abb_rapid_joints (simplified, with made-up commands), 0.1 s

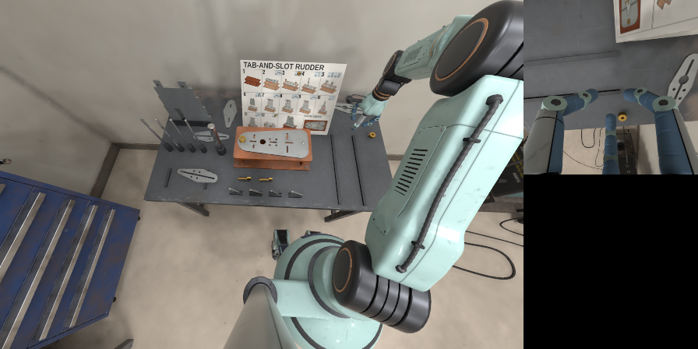R joints 18 40 85 4 48 16, 529 -171 890, 0 1 -100, 81 -59 -1, 43, tips 0 -29 147, 25 15 147, -25 15 147. Torso joints 276. Base. Camera 29 213 1500, 37 2 -93, 5 -100 0
MoveAbsJ [17.5,39.9,85.1,3.7,47.9,15.9], v10, fine, tool0;
g_MoveTo 42.6;
Set_thumb [0.0,-29.3,146.6];
Set_index [25.5,14.8,146.6];
Set_middle [-25.2,14.8,146.7];
Set_torso [276.3];
Set_base [0.0,0.0,0.0];

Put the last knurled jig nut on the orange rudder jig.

MoveAbsJ [22.0,46.0,78.0,4.7,48.7,9.4], v400, fine, tool0;
g_MoveTo 42.9;
Set_thumb [0.0,-29.3,147.0];
Set_index [25.9,14.3,147.0];
Set_middle [-25.4,15.1,147.2];
Set_base [0.0,-0.1,0.0];
